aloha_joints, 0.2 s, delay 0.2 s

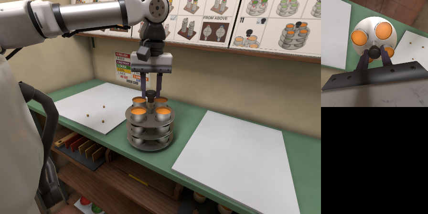R joints -75 101 75 115 73 99 106, 649 115 172, 0 0 -100, -53 85 0, 32. Torso joints 631. Camera 274 -114 364, 78 40 -48, 48 -88 5
[-1.303, 1.766, 1.306, 2.000, 1.280, 1.727, 1.843, 0.29, 0.631]

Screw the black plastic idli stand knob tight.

[-1.303, 1.766, 1.303, 1.999, 1.279, 1.729, 1.851, 0.46, 0.631]
